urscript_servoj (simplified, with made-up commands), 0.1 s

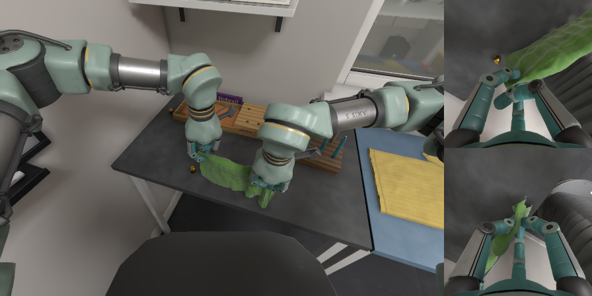R joints 94 32 -95 133 -137 112 84, 394 -127 116, 19 -8 -98, -92 33 -21, 2, tips 0 -7 145, 7 8 146, -6 7 145. L joints 103 18 -105 100 -108 92 -62, 474 39 131, 0 0 -100, -41 -91 0, 14, tips 0 -28 102, 6 -1 145, -9 -5 147. Torso joints 290. Base. Head -1 47. Camera 106 -2 564, 68 -1 -74, -1 -100 0
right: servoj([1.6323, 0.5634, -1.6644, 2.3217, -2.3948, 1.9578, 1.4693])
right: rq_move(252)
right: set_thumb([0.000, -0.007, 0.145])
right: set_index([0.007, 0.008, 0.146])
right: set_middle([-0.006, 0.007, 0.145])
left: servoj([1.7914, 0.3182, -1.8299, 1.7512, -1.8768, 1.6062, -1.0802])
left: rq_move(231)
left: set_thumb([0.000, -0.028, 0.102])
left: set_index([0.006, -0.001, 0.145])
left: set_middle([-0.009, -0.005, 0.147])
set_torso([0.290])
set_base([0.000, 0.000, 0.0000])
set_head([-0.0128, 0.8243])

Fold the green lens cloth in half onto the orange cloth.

right: servoj([1.6437, 0.5624, -1.6543, 2.3265, -2.3820, 1.9660, 1.4685])
right: rq_move(255)
right: set_thumb([0.000, 0.004, 0.139])
right: set_index([0.001, 0.000, 0.141])
right: set_middle([-0.001, 0.000, 0.141])
left: servoj([1.7980, 0.3204, -1.8271, 1.7555, -1.8725, 1.6111, -1.0806])
left: rq_move(255)
left: set_thumb([0.000, -0.029, 0.103])
left: set_index([0.004, -0.003, 0.145])
left: set_middle([-0.004, -0.003, 0.145])
